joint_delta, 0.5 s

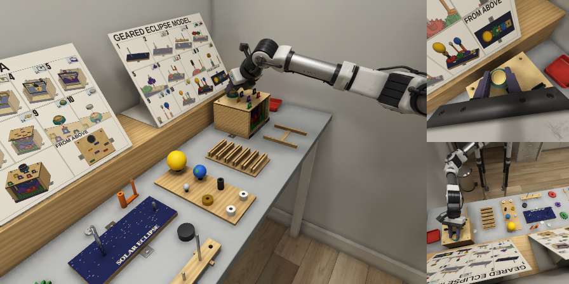R joints 59 73 -76 81 -133 62 35, 952 -230 886, 69 -14 -71, -21 -98 -1, 31. Torso joints 605. Base. Camera 348 462 1260, 60 -58 -55, -71 -70 -4

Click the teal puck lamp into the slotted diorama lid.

R497505501495511508496470
